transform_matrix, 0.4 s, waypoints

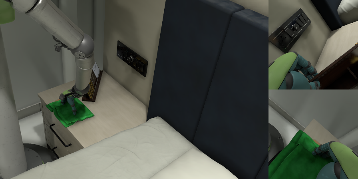R 325 -71 480, 0 0 -100, -4 100 0, 95, tips 15 -9 123, 21 96 126, 4 106 125, -13 107 122, -28 104 102. L 519 56 600, 17 -20 -97, -64 72 -26, 2, tips 15 -37 124, 21 -54 125, 4 -54 125, -12 -52 122, -27 -51 109. Camera -281 -1161 1577, 56 56 -61, 76 -65 9
right matrix: -0.999 -0.036 0.001 0.325 -0.036 0.999 -0.002 -0.071 -0.001 -0.002 -1.000 0.480; gripper: 0.095; thumb: 0.015 -0.009 0.123; index: 0.021 0.096 0.126; middle: 0.004 0.106 0.125; ring: -0.013 0.107 0.122; little: -0.028 0.104 0.102
left matrix: -0.750 -0.638 0.173 0.519 -0.661 0.724 -0.197 0.056 0.000 -0.262 -0.965 0.600; gripper: 0.002; thumb: 0.015 -0.037 0.124; index: 0.021 -0.054 0.125; middle: 0.004 -0.054 0.125; ring: -0.012 -0.052 0.122; little: -0.027 -0.051 0.109

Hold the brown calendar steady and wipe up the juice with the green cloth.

right matrix: -0.999 -0.036 -0.001 0.324 -0.036 0.999 -0.010 -0.037 0.001 -0.010 -1.000 0.478; thumb: 0.016 -0.008 0.124; index: 0.021 0.095 0.127; middle: 0.003 0.109 0.125
left matrix: -0.750 -0.638 0.172 0.519 -0.661 0.724 -0.197 0.056 0.001 -0.261 -0.965 0.600; gripper: 0.000; thumb: 0.014 -0.047 0.121; index: 0.020 -0.047 0.123; middle: 0.004 -0.053 0.124; ring: -0.013 -0.051 0.122
